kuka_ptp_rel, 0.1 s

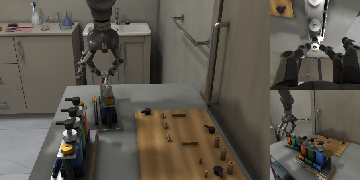R joints -24 30 25 108 -16 47 -163, 413 412 158, -6 18 -98, -94 -33 0, 27, tips 0 -26 176, 30 95 176, 0 24 178, -30 94 177. Torso joints 832. Camera 748 -539 537, -20 89 -42, 98 22 0

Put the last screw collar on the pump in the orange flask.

PTP_REL {A1 0.92, A2 0.70, A3 1.14, A4 0.04, A5 -1.14, A6 -0.52, A7 1.06}
GRIP(12.0)
